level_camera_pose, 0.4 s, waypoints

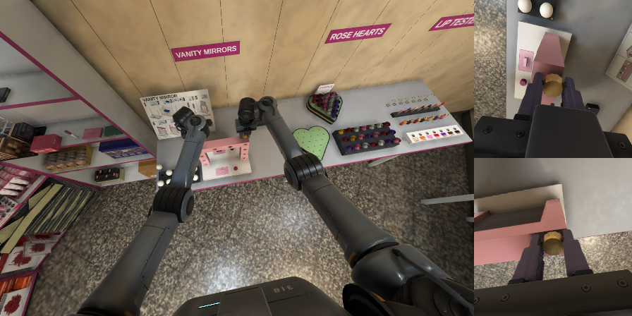R 40 723 421, -1 100 0, 98 0 20, 29. L -206 724 377, 0 100 0, -20 0 98, 29. Base. Head -10 68. Camera 1028, 0 93 37, 100 0 0
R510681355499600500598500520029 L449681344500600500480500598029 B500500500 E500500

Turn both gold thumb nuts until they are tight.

R510681355500600500600500508000 L449681344500600500491500600000 E501500
